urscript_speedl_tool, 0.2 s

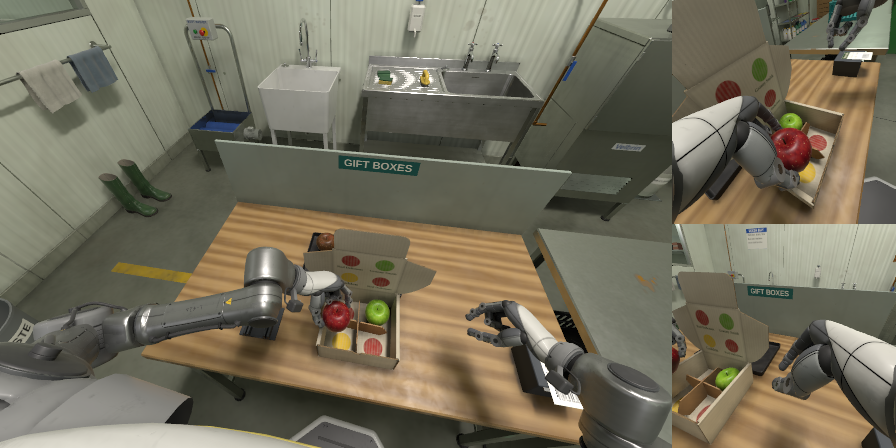R 306 572 229, -55 79 26, 15 -22 96, 6, tips 16 35 135, 17 66 136, 7 47 80, -11 44 71. L -3 619 275, 21 93 -30, -77 -3 -63, 44, tips 12 -10 134, 16 -91 135, 7 -49 68, -11 -46 60. Camera 778, 0 73 68, 100 0 0

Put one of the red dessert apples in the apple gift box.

speedl(in_tool([-0.002, -0.001, -0.001, 0.00, 0.00, 0.00]), a=5) # right
rq_move(241) # right
set_thumb([0.000, 0.000, 0.000]) # right
set_index([0.000, 0.000, 0.000]) # right
set_middle([0.000, 0.000, 0.000]) # right
set_ring([0.000, 0.000, 0.000]) # right
speedl(in_tool([0.164, -0.146, 0.083, 0.19, -0.23, 0.15]), a=5) # left
rq_move(186) # left
set_thumb([0.000, 0.000, 0.000]) # left
set_index([0.000, 0.000, 0.000]) # left
set_middle([0.000, 0.000, 0.000]) # left
set_ring([0.000, 0.000, 0.000]) # left
